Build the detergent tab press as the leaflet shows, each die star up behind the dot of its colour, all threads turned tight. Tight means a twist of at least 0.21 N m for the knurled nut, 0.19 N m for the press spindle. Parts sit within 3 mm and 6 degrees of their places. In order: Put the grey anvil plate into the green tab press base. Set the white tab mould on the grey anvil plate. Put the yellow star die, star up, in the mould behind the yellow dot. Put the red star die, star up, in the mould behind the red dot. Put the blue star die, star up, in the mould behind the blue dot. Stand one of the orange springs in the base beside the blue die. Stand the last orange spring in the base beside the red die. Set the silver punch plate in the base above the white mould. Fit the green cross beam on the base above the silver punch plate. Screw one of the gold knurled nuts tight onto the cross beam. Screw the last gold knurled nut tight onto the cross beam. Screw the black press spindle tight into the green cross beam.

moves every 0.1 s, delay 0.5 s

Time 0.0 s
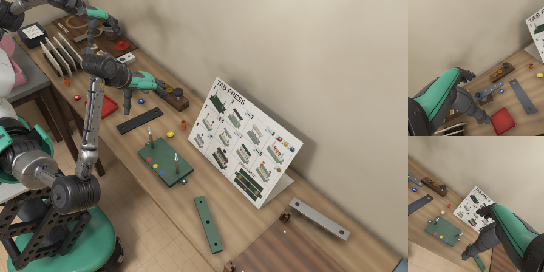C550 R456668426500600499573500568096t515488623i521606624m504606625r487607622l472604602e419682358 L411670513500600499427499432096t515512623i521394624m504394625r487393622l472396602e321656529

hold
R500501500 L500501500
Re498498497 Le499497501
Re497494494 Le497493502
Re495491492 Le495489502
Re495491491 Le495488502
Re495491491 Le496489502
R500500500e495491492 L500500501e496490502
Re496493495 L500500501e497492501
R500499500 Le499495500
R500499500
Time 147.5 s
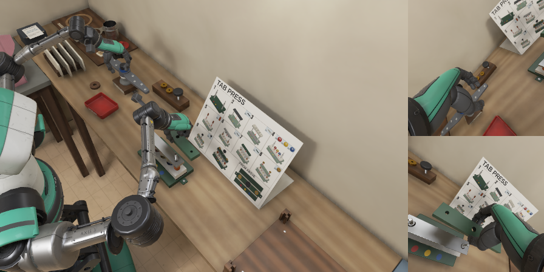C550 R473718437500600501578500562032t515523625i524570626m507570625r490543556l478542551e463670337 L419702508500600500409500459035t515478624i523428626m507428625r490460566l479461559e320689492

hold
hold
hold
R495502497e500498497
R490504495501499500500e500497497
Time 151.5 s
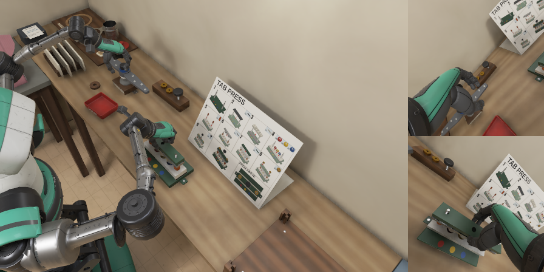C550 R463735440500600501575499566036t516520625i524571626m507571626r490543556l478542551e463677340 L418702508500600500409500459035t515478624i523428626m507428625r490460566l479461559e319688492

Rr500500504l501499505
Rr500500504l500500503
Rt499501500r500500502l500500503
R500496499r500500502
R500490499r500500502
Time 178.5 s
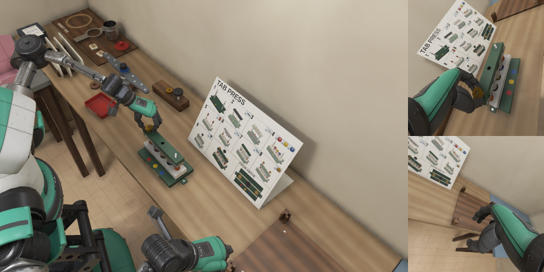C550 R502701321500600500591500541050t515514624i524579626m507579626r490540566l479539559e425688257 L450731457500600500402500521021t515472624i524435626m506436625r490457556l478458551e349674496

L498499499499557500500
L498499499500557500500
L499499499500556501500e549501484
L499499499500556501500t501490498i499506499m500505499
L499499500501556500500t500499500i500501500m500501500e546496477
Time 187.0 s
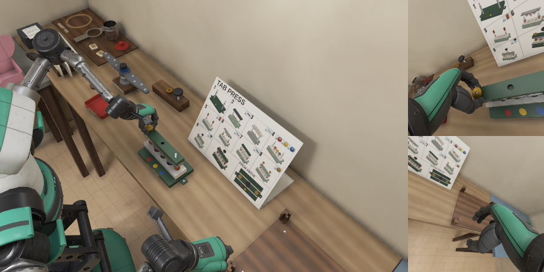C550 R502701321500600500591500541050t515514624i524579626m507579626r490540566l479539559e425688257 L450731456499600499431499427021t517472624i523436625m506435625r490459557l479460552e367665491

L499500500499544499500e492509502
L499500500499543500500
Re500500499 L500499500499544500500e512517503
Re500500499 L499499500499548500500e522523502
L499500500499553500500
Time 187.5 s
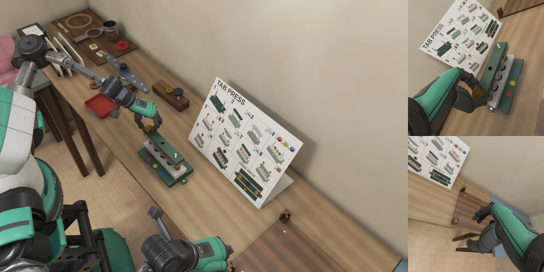C550 R502701321500600500591500541050t515514624i524579626m507579626r490540566l479539559e425688257 L449731456499600500401499513021t516471624i524436625m506434625r490457556l478458551e349675496

L500500500499556500500
L500499500499556500500
L500499500500556500500e548500486
L500499500500556500500t500488497i499505499m500507498
L500499500500556500500t500495499i500502499m500502499e548497478
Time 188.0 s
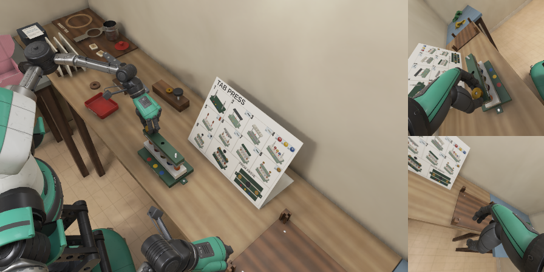C550 R502701321500600500591500541050t515514624i524579626m507579626r490540566l479539559e425688257 L449731456499600500445500584021t515471624i524437625m506435625r490457556l478458551e358682496

L500499500501551500500t500501500i500499500m500499500
L500499499501514500500m500498500
L500500499501472500500t499501500i500498500m500498500e481500511
L499500501501449500500t499501500i500497500m500497500
L498500501501444500500t500503500i500494500m500495500r500501501l500500501
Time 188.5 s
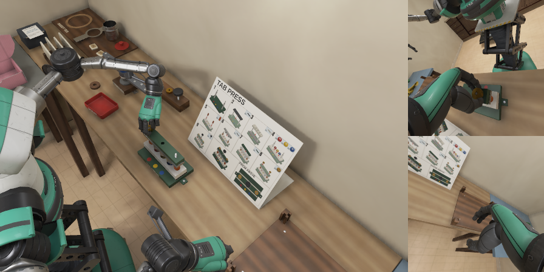C550 R502701321500600499591500541050t515514624i524579626m507579626r490540566l479539559e425688257 L449731456500600498544502590021t515473624i524437625m506435625r490457556l478458551e383683488

L499500500501443500500t500504500i500493500m500495500r500502504l500502504e450497517
L500499500500444499500r500501503l500501503
L500499500500444499500t500501500i499498500r500501506l501502505
L500500500500445499500l500500503
L500499500500449499500r500500504l500500503e469494502
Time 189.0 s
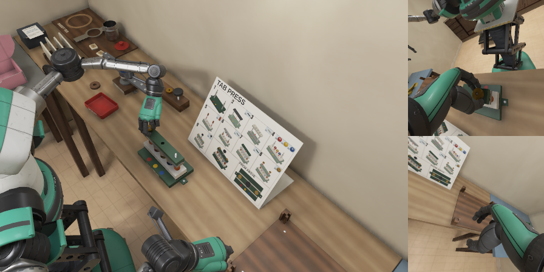C550 R502701321500600500591500541050t515514624i524579626m507579626r490540566l479539559e425688257 L449731456499600500506500600029t515476624i524433625m506431625r490457556l478458551e373684493

Re501502499 L500499499500453499500r500500502l501500502
L500499499501454499500r500500502e488493498
L500501499500454499500l501500501
L501499500500453499500r500501501l500500501
L501500500500450500500r500501501
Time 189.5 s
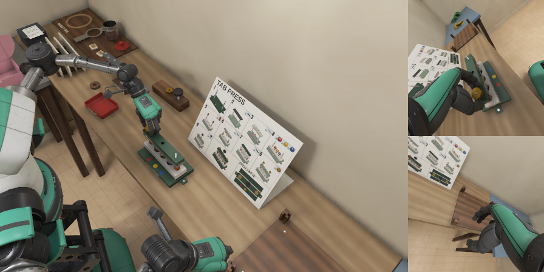C550 R502701321500600500591500541050t515514624i524579626m507579626r490540566l479539559e424688257 L449731456499600500419499559036t515479624i523428625m506428625r490459563l478460557e352682497

L501499500500446500500t500497500i500502500m500502500l500501501e536484494
L501500500500444500500t500495500i500504500m500505500
L501499500501444500500t500495500i500504500m500505500e553481484
L501499500501444501500t500495500i500504500m500505500
L500499500501444501500t500496500i500504500m500505500e553488476
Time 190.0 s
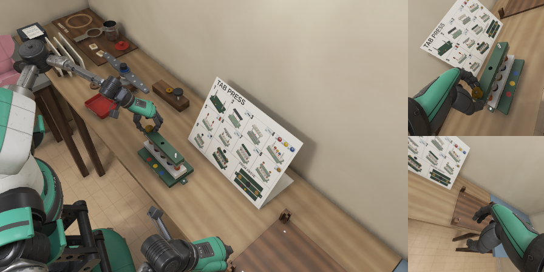C550 R502701321500600500591500541050t515514624i524579626m507579626r490540566l479539559e425688257 L449731456500600499403499476036t515479624i523428625m506428625r490460566l478460559e353678496

L499501499500444501500t500501500i500504500m500505500e546482472
L500500499500449501500t501498500i501500500m500501500e538485473
L500499499500484502500t502491498i500502499m500502498r500500499l501500499
L499499499500525502500t502484496i499504499m500505497r500500497l501500497e485495507
L498500500500546500500t501485496i499506498m500508497
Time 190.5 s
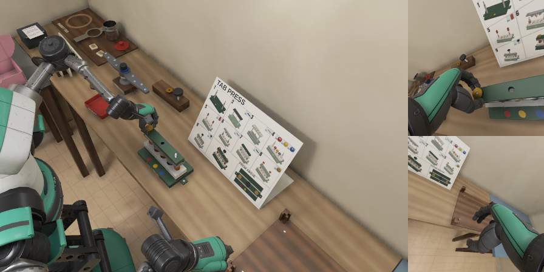C550 R502701321500600500591500541050t515514624i524579626m507579626r490540566l479539559e425688257 L450731456501600499471499404025t515474625i523434625m506434626r490460566l478461560e378670488

L498499501500551500500t500489497i499505499m500507498r500500497l501499497
L499500501500552500500t499488496i499506498r500500497l501499497e453510522
L499500500500552500500t498486496m499508497
L499500500500552500500t498484495i499507498m499508497r500500497l500500498
L499500500500552500500r500499497l500500498e455518512
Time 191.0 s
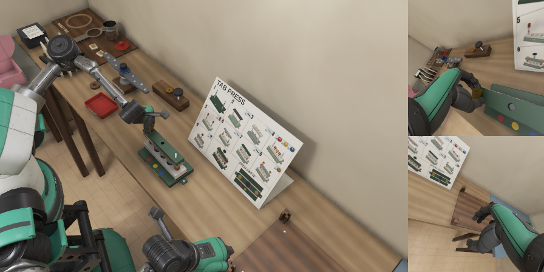C550 R502701321500600500591500541050t515514624i524579626m507579626r490540566l479539559e425688257 L450731456500600499476499403022t516471624i524435625m506434625r490460563l479461557e380666486

L499500500499551500500l500500498
L499500500499549500500r500499498l500499498
R500500500 L499500501499547500500
L499500500499546500500
L500500500499546500500m500509496r500499499l500499499
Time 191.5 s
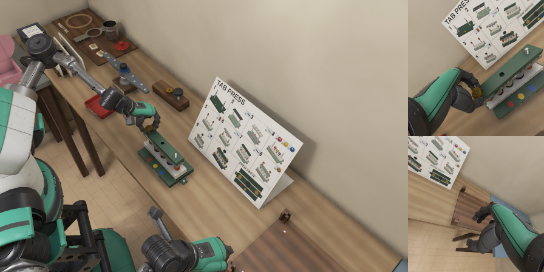C550 R502701321500600500591500541050t515514624i524579626m507579626r490540566l479539559e425688257 L449731456499600500407499464021t516471624i524435625m506435625r490460559l479460553e356673495

L500500500499547500500
L500499500499548500500t500490498i500504499m500506498
L500499500499550500500t500497500i500501500m500501500r500501500l500501500
L500499500499540500500t500501500i500499500m500499500r500501501l500501501
L500500499500503500500i500498500m500498500
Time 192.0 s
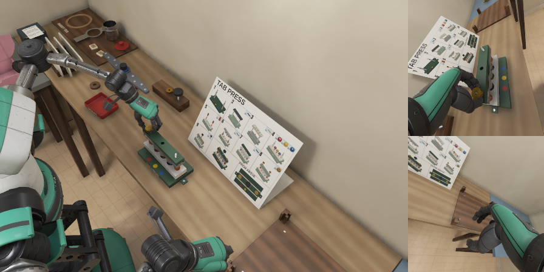C550 R502701321500600500591500541050t515514624i524579626m507579626r490540566l479539559e425688257 L449731456499600500413499549021t515471624i524436625m505434625r490459557l478459551e350679497

L500500499501469500500t499501499i500497500m500497500
L499499500500455499500t499501499i500497500m500497500e469495503
Re500501499 L499499500500453499500t500504500i500496500m500495500r500500502l501500502
L500500500500454499500i500496500r500500504
L501501499500455500500t500497500i500502500m501504500r500500508l501502507e490493499
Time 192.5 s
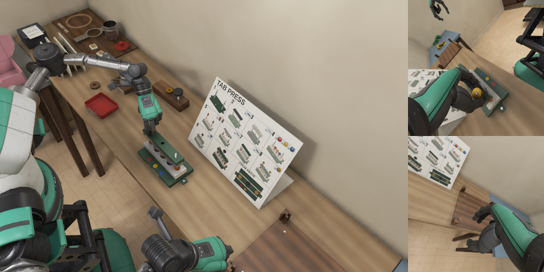C550 R502702321500600500591500541050t515514624i524579626m507579626r490540566l479539559e425688257 L449731456499600500457500590025t516474625i524435625m505433625r490459557l478459552e361682496

L501499500500455500500t500495500m501504500
L500499500500454500500m501505500
L500500500500453500500t500496500i500504500m500501500
L500500500501453500500i500499500e529484495
L501500500501453500500i499501500m500502499
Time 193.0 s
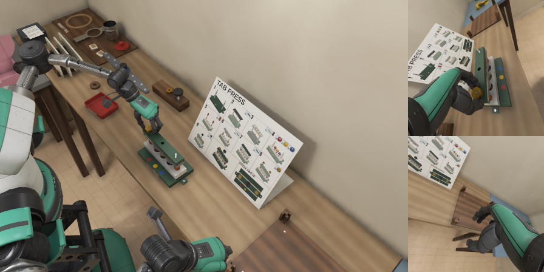C550 R502701321500600500591500541050t515514624i524579626m507579626r490540566l479539559e425688257 L449731456499600500404500529032t515476624i524430625m506429625r490460562l479460555e349679497

L501499501501456500500t502491498i499504499m500505498r500500498l500499498
L500499500500472500500t502485495i499508498m500508497r500500497l501500497
L500500500500489500500t502484495l501500497
Lt502489497i499505499m499507498r500500497l501499497
Lr500500497l500500498
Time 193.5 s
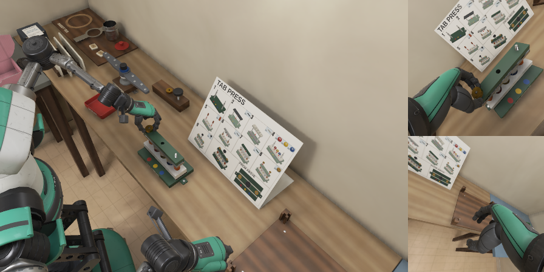C550 R502701321500600500591500541050t515514624i524579626m507579626r490540566l479539559e425688257 L449731456500600499415499447025t514472624i524433625m506432625r490459566l479461559e360672495

L500499500500504500500t502487497i499506499l500500498
L500500500500523501500t502481494i499509497m500509497r500500497l500500498
L499500500500543501500i499509497m500510497l500499498e462513510
L499500501500551500500t502478493i499509498m500511497r499499497l500499498
L499500500499550499500t502474491i498512497m500513496
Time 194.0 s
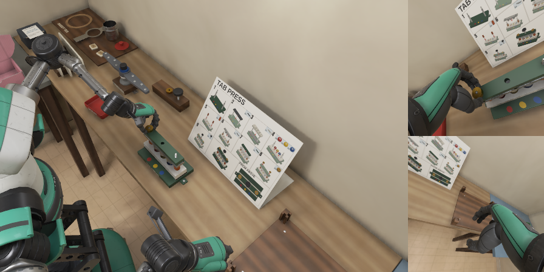C550 R502701321500600500591500541050t515514624i524579626m507579626r490540566l479539559e425688257 L449731456500600499431500427022t515471624i524434625m506433625r490459561l479460555e367671493

L500499500499534499500t501472489i498513496m500514495l500499499
L500499500500514499500i498514495m500514494r500499499
Lt500474490i498513496r500499499l500499499
Lt500477491i498511496m500512495r500499499
L500500500499501500500t499481493i498508497m500509496r500499499
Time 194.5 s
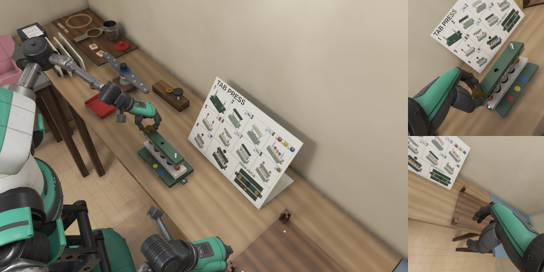C550 R502701321500600500591500541050t515514624i524579626m507579626r490540566l479539559e425688257 L449731456499600500401499488020t517470624i524435625m506434625r490459558l479460552e352677496

L500500500499515501500e498498499
L500500500500532501500
L501499500500535500500
L501499500500521499500t500478492i499510497m499511496
Lt500475491i499511497m499512496
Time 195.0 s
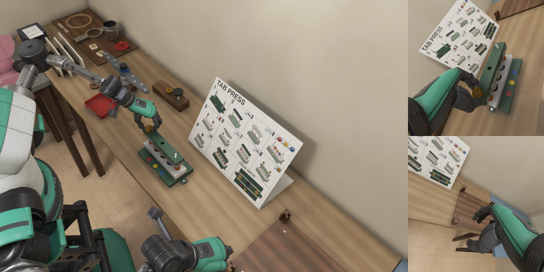C550 R502701321500600500591500541050t515514624i524579626m507579626r490540566l479539559e425688257 L449731456500600500400500501020t516470624i524436625m506434625r490458556l478458551e349678497

Lt501472489i498513496m500513495
hold
L500499500500507500500t500472489i498512496
L500499500500525500500
L501499500500537500500t500477492i499509497m499511496
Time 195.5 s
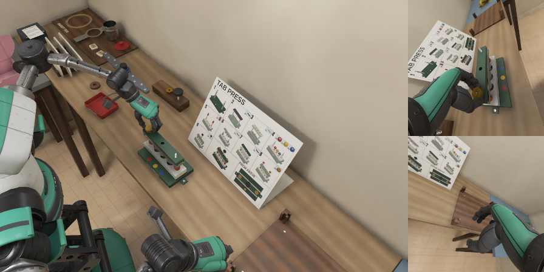C550 R502701321500600500591500541050t515514624i524579626m507579626r490540566l479539559e425688257 L449731456500600500408500540020t516470624i524436625m506434625r490457556l478458551e349679497

L501499500500528500500t500479493i499508498m499510497
L501499499500512500500t500476491i498510497m499511496
Lt501473489i498511496m500513495
Lt501471489
L501499500500502500500
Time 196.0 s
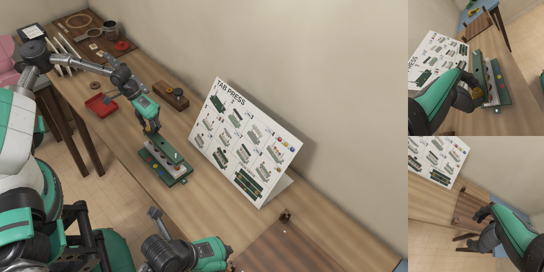C550 R502701321500600500591500541050t515514624i524579626m507579626r490540566l479539559e425688257 L449731456500600500425500566020t515470624i524436625m506434625r490457556l478458551e353680497

L501499500500520500500
L501499500501539500500
L501499499500533500500
hold
L501499499500503500500
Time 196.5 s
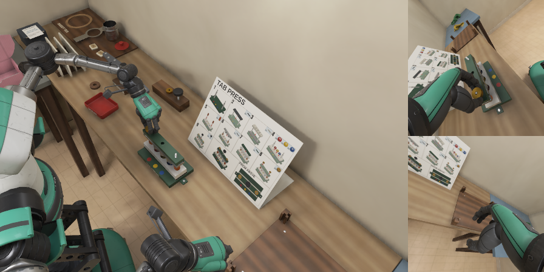C550 R502701321500600500591500541050t515514624i524579626m507579626r490540566l479539559e425688257 L449731457500600499433501574020t515470624i524436625m506434625r490457556l478458551e355681497

hold
hold
L501499499501523500500
L501499499501542500500
L501499499500532501500
